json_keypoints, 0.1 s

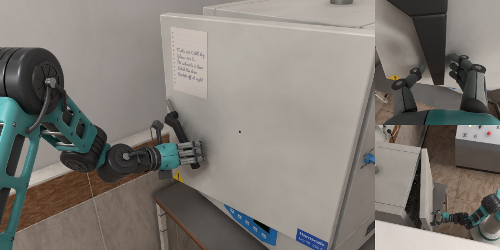R 261 -561 1046, 5 -95 -31, -85 -20 49, 46, tips 0 -31 121, 19 29 123, 0 29 123, -19 29 123. Camera -307 -147 1505, 72 -51 -47, -60 -80 -4
{"arm": {"points": [255.2, -447.2, 1082.2, 288.5, -554.8, 1029.5, 233.0, -567.9, 1061.7], "thumb": [0.0, -31.0, 121.3], "index": [19.3, 29.4, 122.9], "middle": [0.0, 29.3, 122.9], "ring": [-19.3, 29.3, 122.9]}}

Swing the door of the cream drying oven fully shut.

{"arm": {"points": [272.0, -486.2, 1070.0, 300.5, -600.6, 1030.0, 243.4, -607.1, 1062.9], "thumb": [0.0, -31.4, 121.1], "index": [19.3, 29.7, 122.8], "middle": [0.0, 29.7, 122.8], "ring": [-19.3, 29.7, 122.8]}}
